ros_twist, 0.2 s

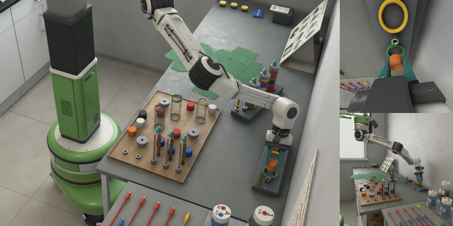R 924 -188 898, 5 -34 -94, 99 15 0, 35. Base. Camera 931 -1434 2121, -26 71 -65, 92 38 6

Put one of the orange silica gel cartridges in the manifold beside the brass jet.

twist: {linear: {x: 0.009, y: 0.002, z: -0.027}, angular: {x: 0.01, y: 0.00, z: 0.03}}
gripper: {position: 0.031}
cmd_vel: {linear: {x: 0.000, y: 0.000}, angular: {z: 0.00}}
